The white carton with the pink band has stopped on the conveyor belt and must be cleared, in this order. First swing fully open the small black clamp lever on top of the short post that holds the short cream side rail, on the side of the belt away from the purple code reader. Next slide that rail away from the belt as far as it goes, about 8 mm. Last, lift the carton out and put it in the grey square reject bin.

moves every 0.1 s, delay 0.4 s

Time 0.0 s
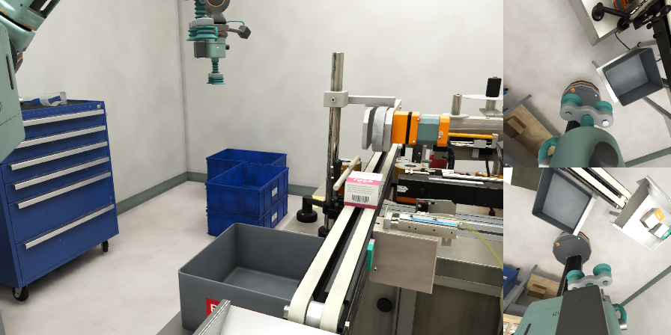C516 R482494390500600500537500407040e440429334 L478515486499600500536501407040e405429493

hold
R501501502 L500500500
R503503506501501498500e500499503
R507506511502503496500e502500504
R511510515502504495500
R516514520503505494500
R521518527504506491500
R525521533505508489500
R527524536505508488500
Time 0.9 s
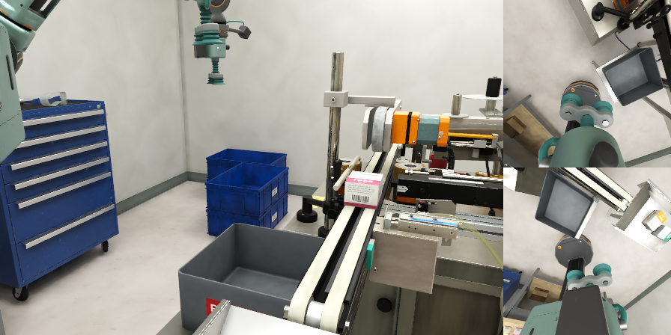C516 R485496394505600502533500406040e442429336 L478515485499600500536500407040e405429493

R528525537506509488500
R528524538506509487500
R528524538506509487500
R528525537506508487500
R529525537506508487500
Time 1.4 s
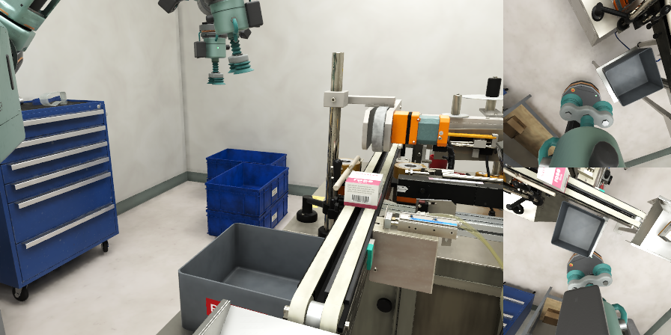C516 R498507411523597508521503402040e452433347 L478515486499600500536501407040e405429493

R529524538506509487500
R528524538506509487500
R528525538506509487500
R528525537506509487500
R528524537505508487500
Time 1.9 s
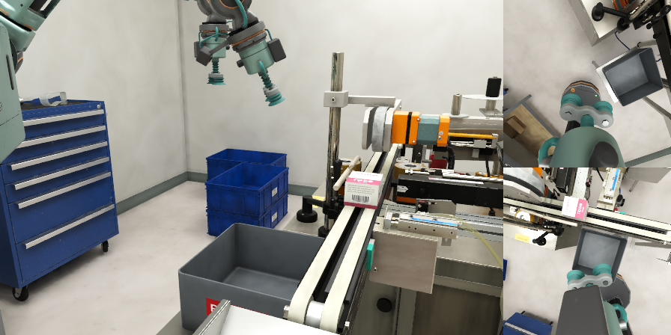C516 R513520430545589511506510401040e461440365 L478515485499600500536501407040e405429493

R528524537505508487500
R527524535505508488500
R526523531505507489500
R526522526504506490500
R524520519503504493500
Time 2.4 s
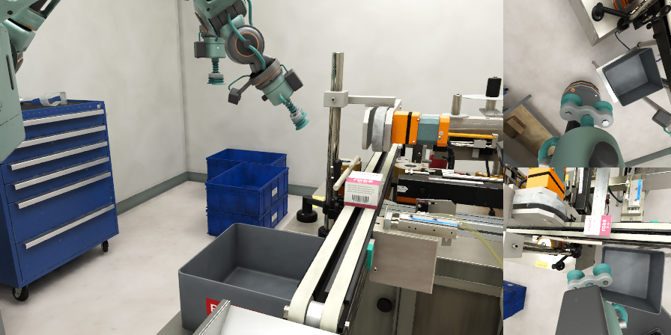C516 R529535452566574510492520402040e467453389 L478515485499600500536501407040e405429493

R522518511
R517514504
R511510501500500499500
R506505500
hold
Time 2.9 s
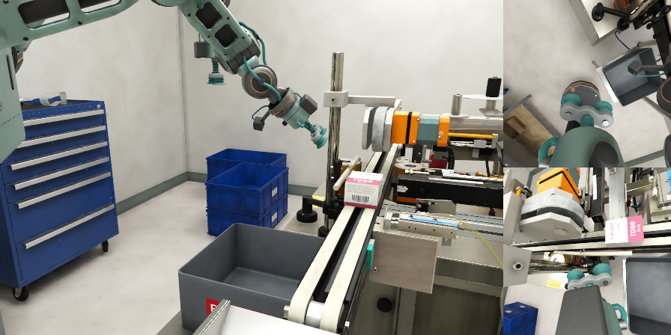C516 R542545462574566508487526404040e468469405 L478515486499600500536500407040e405429493

hold
hold
hold
R504501499
R508502499
R516504499
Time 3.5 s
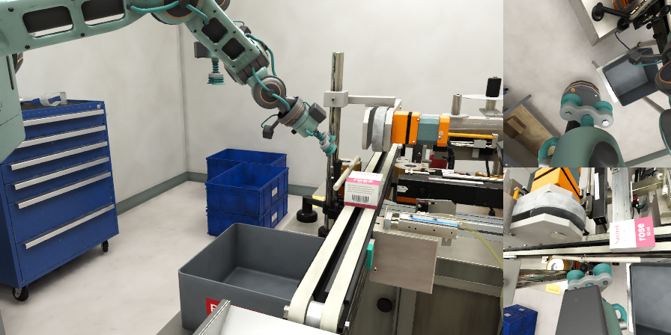C516 R544547462575566508487526404040e469473406 L478515486499600500536500407040e405429493

R522507498500501500500
R525511497
R523513497
R515514498
R507515498
R502512499
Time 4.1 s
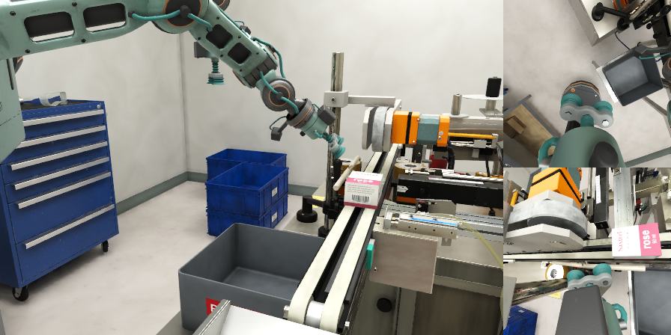C516 R551550462575566507486526405040e470480408 L478515486499600500536500407040e405429493

R500508500
R496504502
R492501504
R489499506
R488498507
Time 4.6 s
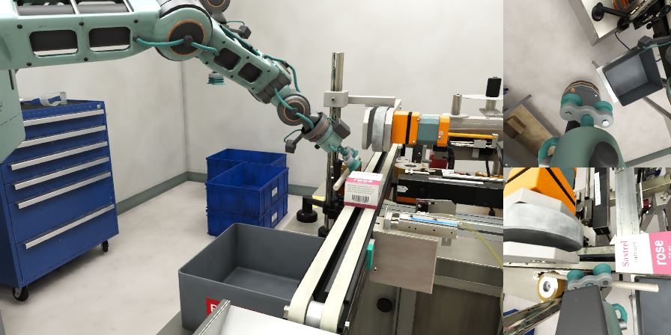C516 R557557461575566507486527405040e470487410 L478515486499600500536500407040e405429493

R486499508
R486499508500500500500
R482501510
R477502512
R474508513
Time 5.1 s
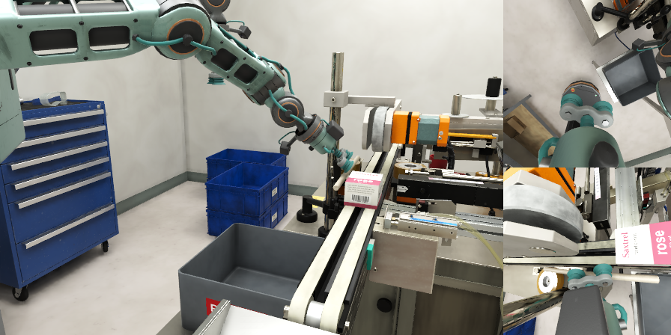C516 R553557463575565507486527405040e469485411 L478515485499600500536501407040e405429493

R471515513
R470521513
R496496502500500499500 L495498503
hold
L504501498
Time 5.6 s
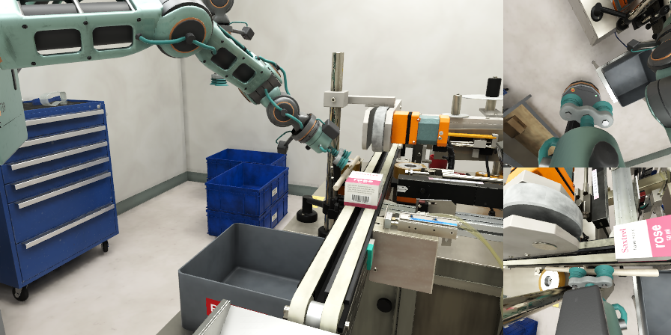C516 R552557463578563505483528406040e468485412 L480516485499600500536501407040e405429493

R503504495 L505501495
R501500497
L499499500
R497499502499499501500
R496500502499498502500
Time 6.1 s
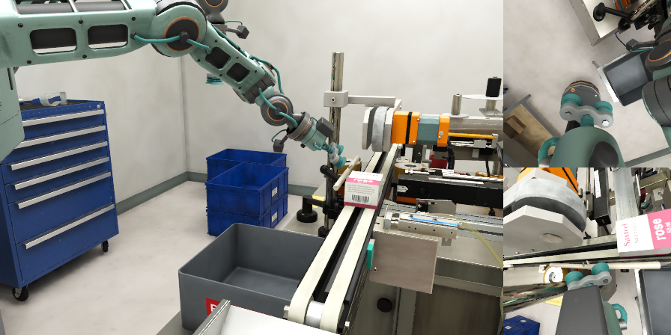C516 R551556464578562504482529406040e468485413 L478516486499600500536500407040e405429492

R494501503499497502500 L500500500
R491501503499497502500
R491500503499497503500
R493500502
R496500501500499501500
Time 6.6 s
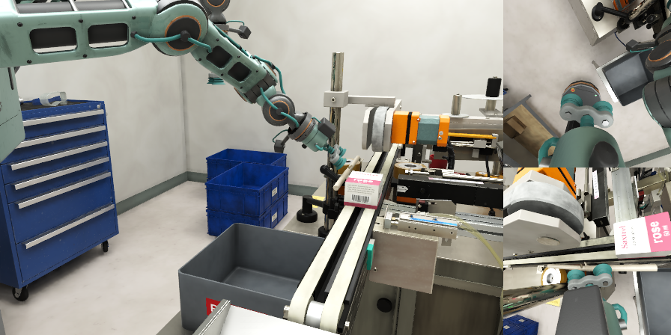C516 R550556464577563505484527405040e468484412 L478515485499600500536500407040e405429492

hold
hold
hold
R498503502
R496507504 L500500500
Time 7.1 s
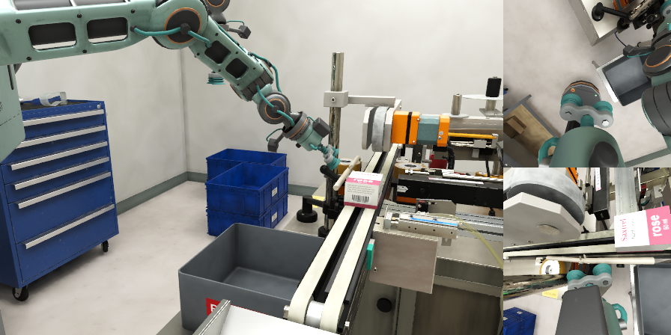C516 R547556465575566507486526404040e469482411 L478515486499600500536500407040e405429493

R494511504
R494513503
R495514502
R497514501
R499513500
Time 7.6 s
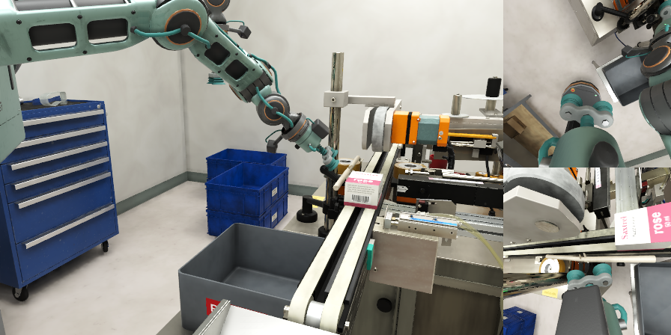C516 R546559466575566507486526405040e468483412 L478515485499600500536500407040e405429492

R500511500
R500507499500500500500
hold
R499505499
hold
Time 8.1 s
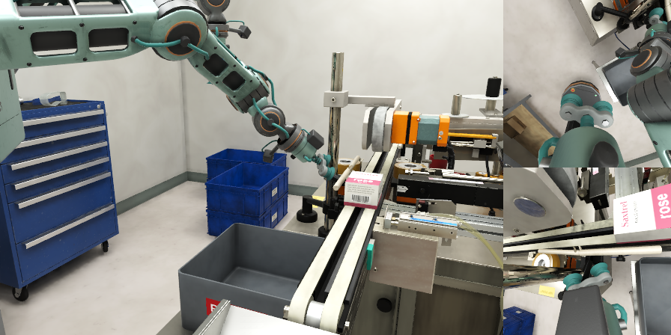C516 R544564467575565508486527405040e468487413 L478515485499600500536500407040e405429492

R499504499
R499500499
R500494499
R502484498
R504476498
R508475496503502498500
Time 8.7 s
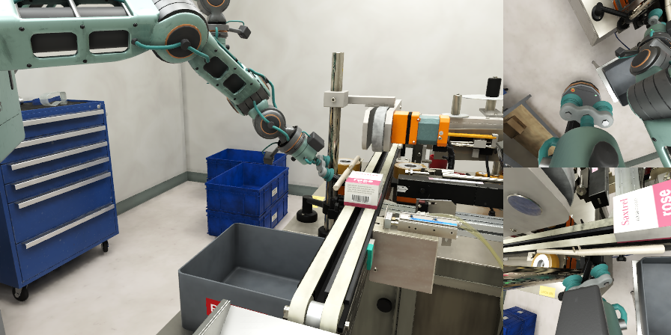C516 R544564467575565508486528405040e468487413 L478515485499600500536500407040e405429493

R511479495506504496500
R515488494509506495500
R518496493511507494500
R519501492512507493500
R517503493511507493500
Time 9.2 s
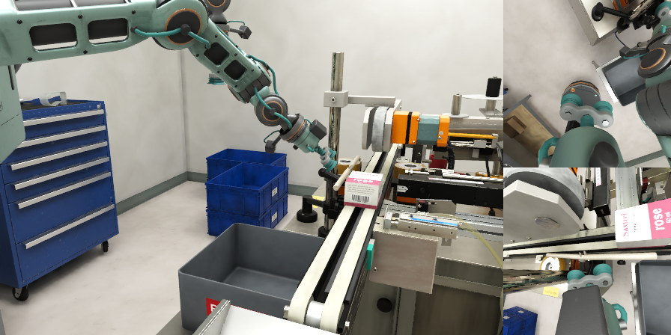C516 R547555465576564508485530406040e469481410 L478515485499600500536500407040e405429492

R512508494508505495500
R507512496504503497500
R503514498502501498500
R501511500
R497506501
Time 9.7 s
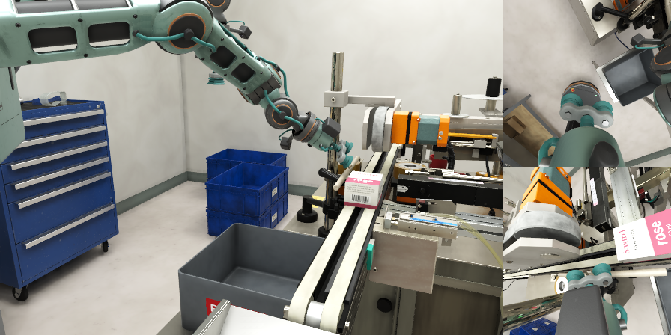C516 R555554462584554509478549416040e471486408 L478515485499600500536500407040e405429492

R493503503
R491501505
R489501506
R489502506
R490502506
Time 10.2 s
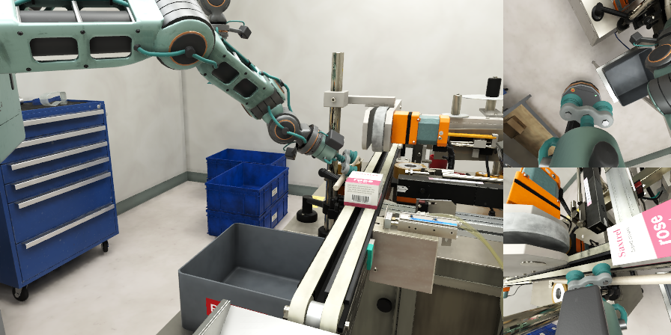C516 R556559461585551509478552417040e471490408 L478515485499600500536500407040e405429492

R492503505500500501500
hold
hold
R494499506
R496494505
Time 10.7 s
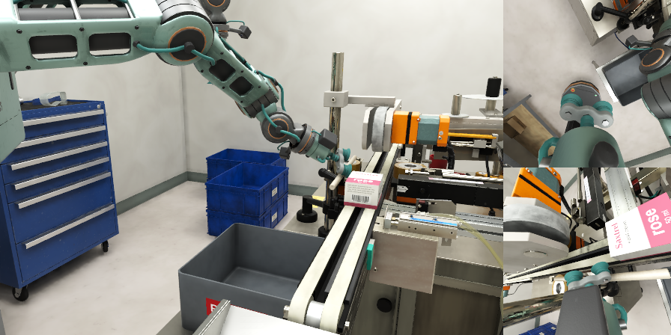C516 R553559462586551509478551417040e471488409 L478515485499600500536501407040e405429492

R497486503502500503500
R499480497502501505500
R498481490502503509500
R494488487502504513500
R493492485503505515500
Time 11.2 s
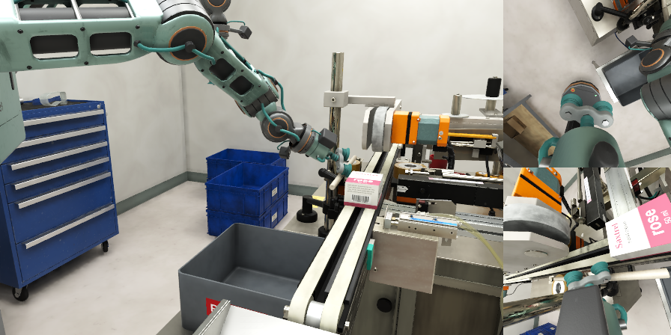C516 R553556463585553510478551417040e471486408 L478515485499600500536501407040e405429493

R494492484504505516500
R496494483503505517500
R499495484503505517500 L499500501
R502498483503505517500
R504499481503505517500
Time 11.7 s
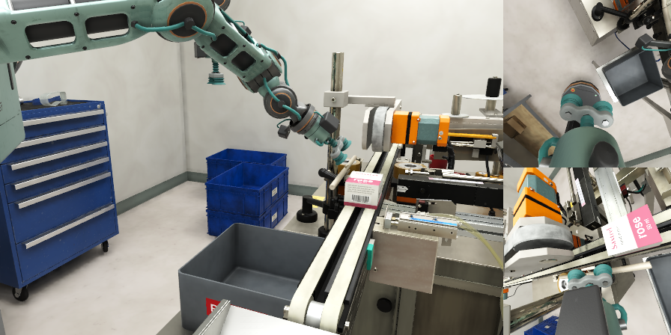C516 R550549457572569507461548422040e473478401 L478515485499600500536501407040e405429492

R506500480503505517500
R507500480503506517500
R507500480503505516500
R507500481503505516500
R506499484503504513500
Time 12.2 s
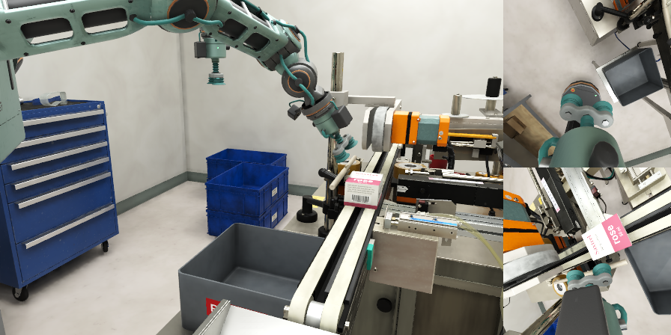C516 R551548448550586506443539428040e474478397 L478515485499600500536500407040e405429493

R504498490503503510500
R502499493502502507500
R501499495501501505500
hold
R500500499
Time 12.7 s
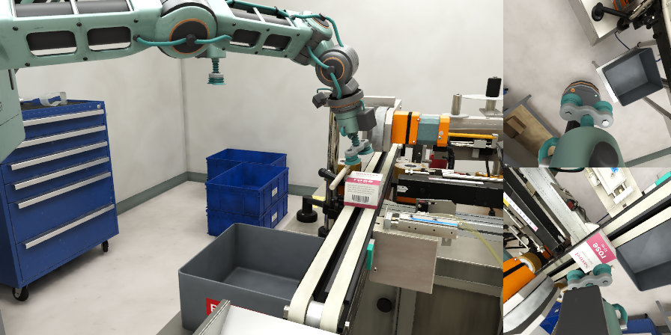C516 R555548439526596509428525435040e472489406 L478515486499600500536500407040e405429492

hold
hold
R500503500500500500460
R501508500
R501514500499499500500
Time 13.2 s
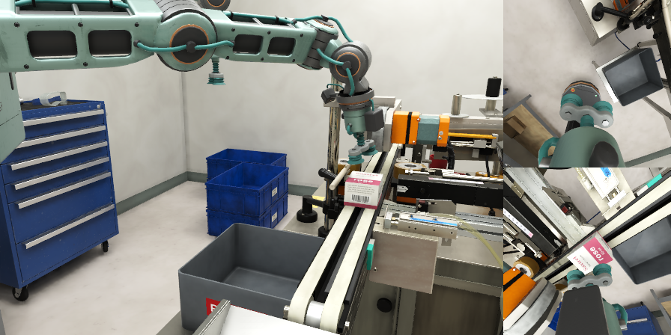C516 R555548437520597509426522437040e472491406 L478515485499600500536500407040e405429493

R502519500
R503518500500499500500
R504514501
R504510501500499499500
R504508502
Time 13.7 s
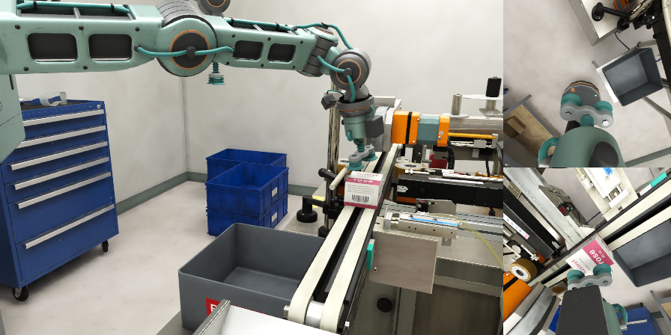C516 R555553437520598509426521436000e472494406 L478515485499600500536500407040e405429493

R504507502
R503506502
hold
hold
hold
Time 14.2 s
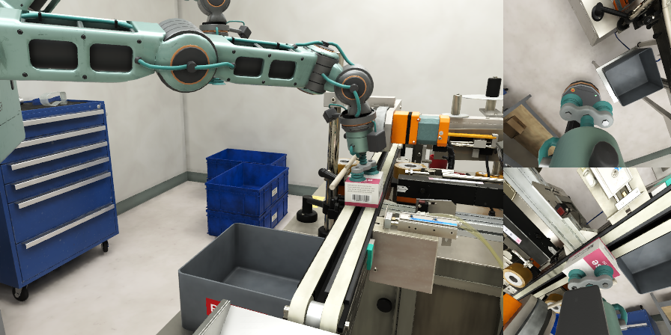C516 R557559437520598509427521435000e472500406 L478515485499600500536500407040e405429493

R501499501e501494500
R501493501e502485498
R501481500e501475496
R499470499e501467495
R496462498
R490462496501501500500
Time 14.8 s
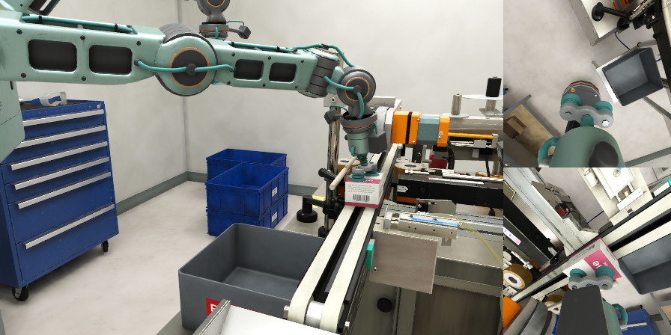C516 R557559438520598509427521435000e473498406 L478515485499600500536500407040e405429493

R478473492
R465485490
R454493489
R448498488
R446503487
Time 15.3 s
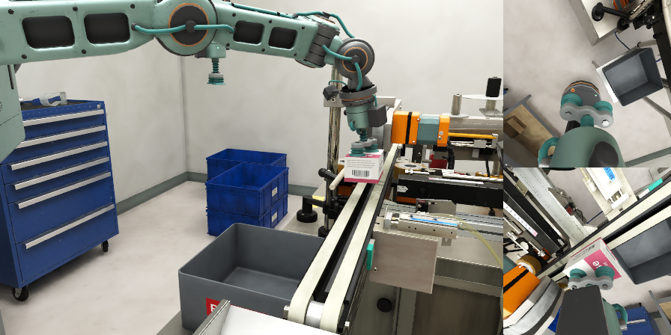C516 R553542436520598509426521436000e473477400 L478515486499600500536500407040e405429493

R447507488
R451515489
R455522489
R463530490
R471537492
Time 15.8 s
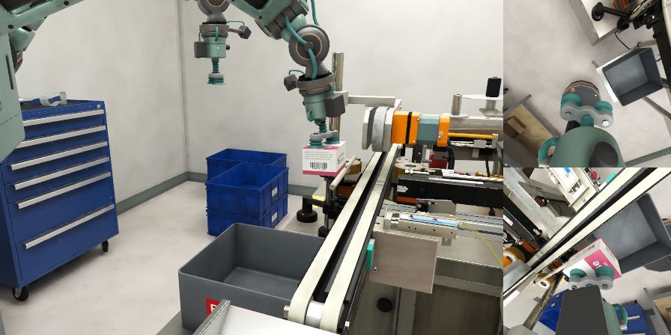C516 R529541430521597509427521435000e471456375 L478515485499600500536500407040e405429493

R479542495
R485543496
R489540497
R491535497
R494525498
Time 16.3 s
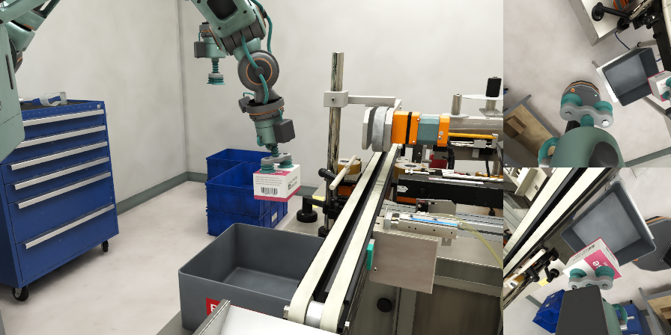C516 R509555426520598509427521435000e473460368 L478515485499600500536500407040e405429493

R496516499
R498507500
hold
R500500500
hold
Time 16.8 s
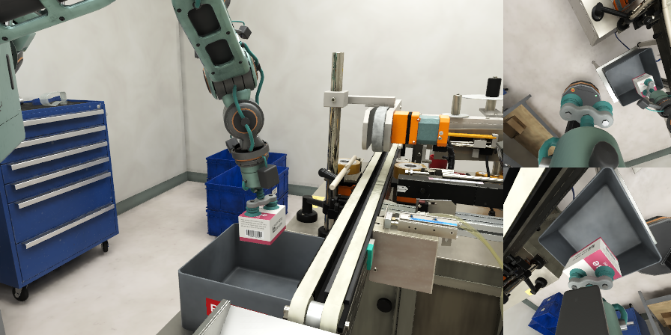C516 R505573424520598509427521435000e477469370 L478515485499600500536500407040e405429493

hold
R500503500
R501508500
R501518500
R501527500
R501536499
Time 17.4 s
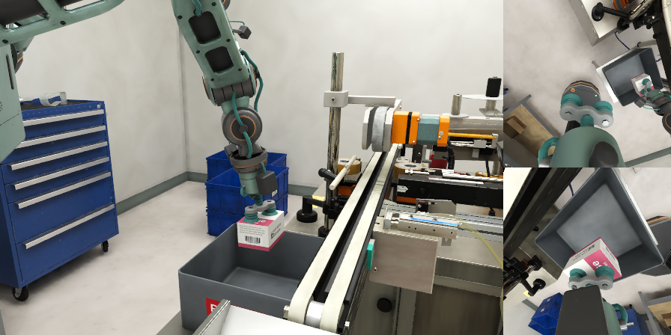C516 R504575424520598509427521435000e477470370 L478515485499600500536500407040e405429493

R501542499501500498500
R501545499
R501544500
R501539500
R501532499
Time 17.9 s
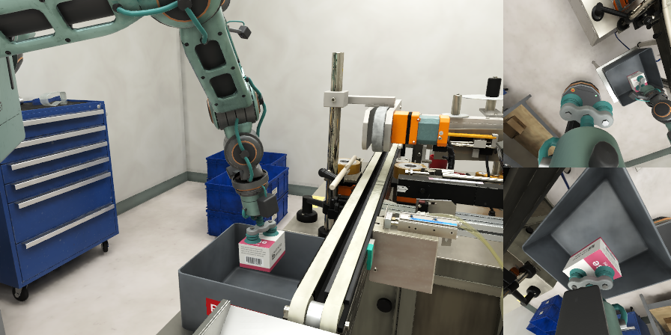C516 R505590424520598509427521435000e480480374 L478515485499600500536500407040e405429493

R500523499
R500516500
R500511500
R500508500
R500505500
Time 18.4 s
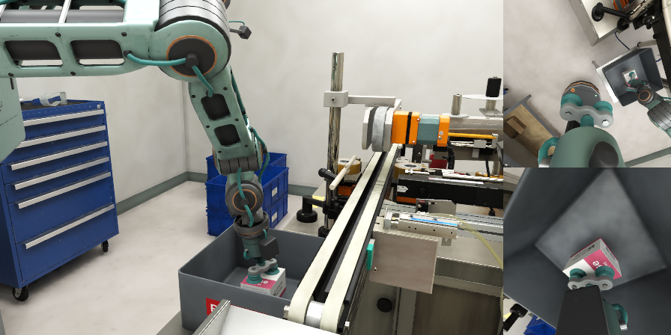C516 R505609424521597509427521435000e481495378 L478515485499600500536500407040e405429493

R500502500
hold
hold
R500500500500499500530
R500497500
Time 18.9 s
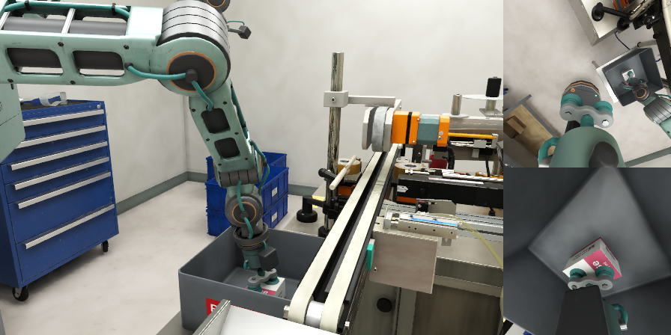C516 R505612424521597509427522436000e481498379 L478515485499600500536500407040e405429493

R501491500
R500483500
R500473500
R500464500
R499457499
R497453499e497467486
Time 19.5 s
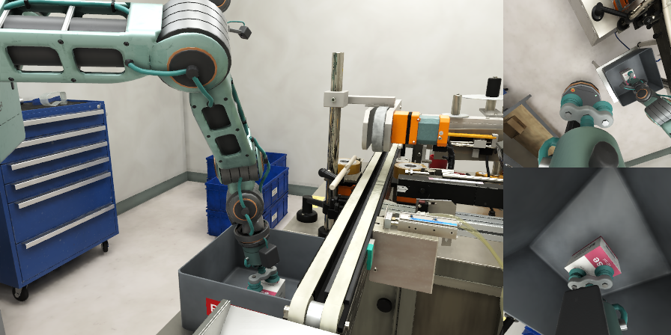C516 R506609424520597509427521435040e481495378 L478515485499600500536500407040e405429493

R495451498
R493452497
R492458496
R493466497499501501500
R495477498
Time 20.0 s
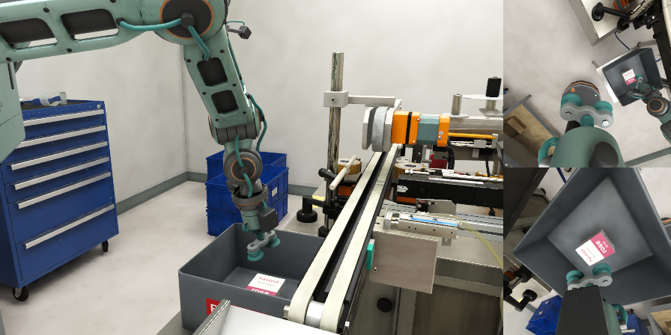C516 R504587424521597510427522435040e479478371 L478515485499600500536500407040e405429493

R497486499
R499494499
hold
R500500500
hold
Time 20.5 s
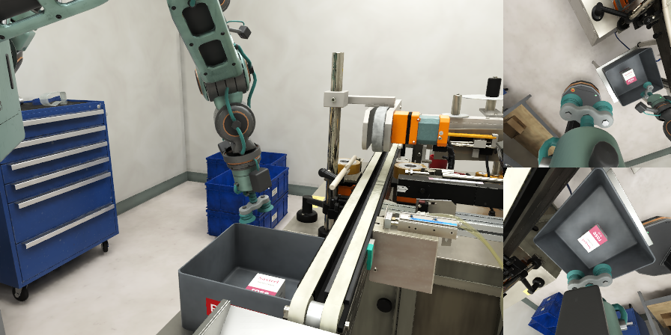C516 R501570422521597509427521435040e476466367 L478515485499600500536500407040e405429493

hold
hold
hold
hold
hold
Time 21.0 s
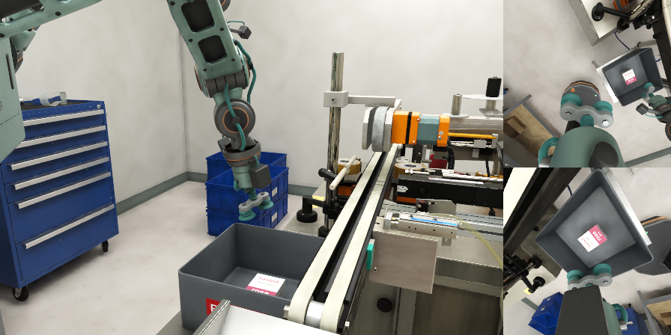C516 R501570422520598509427521435040e476466367 L478515485499600500536500407040e405429493

hold
hold
hold
hold
hold
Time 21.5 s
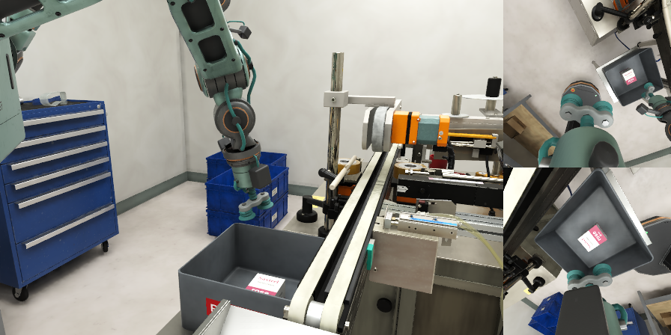C516 R501570422520598509427521435040e476466367 L478515485499600500536500407040e405429493

done
